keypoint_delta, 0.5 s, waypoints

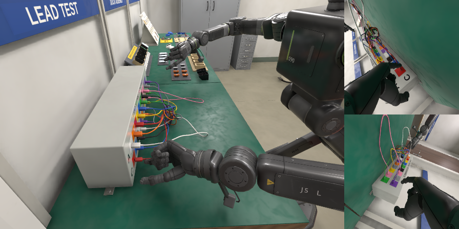R -33 282 883, -94 34 -3, 3 0 -100, 39, tips 15 21 124, 29 110 121, 6 40 64, -10 37 59, -22 37 55. L -73 370 287, -95 20 -24, 19 -24 -95, 43, tips 15 -22 124, 32 -118 119, 5 -40 64, -10 -38 58, -22 -38 54. Base. Camera 431, -1 56 83, 100 2 0

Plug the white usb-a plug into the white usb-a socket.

R501499500500500495499501504t500500500i500500500m500500500r500500500l501500500 L517493489500499496498501505t500500500i501495497m500500500r500500500l500500500 B500500500
